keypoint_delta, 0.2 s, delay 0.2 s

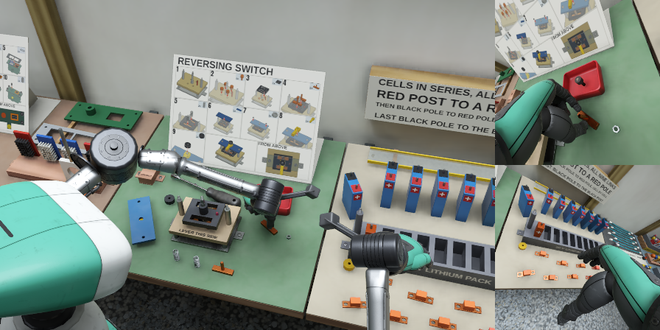R 218 858 586, 0 100 0, 68 0 73, 96, tips 15 -12 123, 21 106 124, 4 106 125, -13 107 122, -28 104 102. L -2 1043 892, 0 100 0, 17 0 -99, 9, tips 16 -30 124, 16 -65 125, 7 -43 74, -10 -40 66, -22 -39 59. Base. Camera 1926, -4 69 72, 100 5 0

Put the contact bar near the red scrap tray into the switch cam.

R500500500 L500504500499499504501499494t500495499i500504499m500500499r500500499l501500500 B500500500
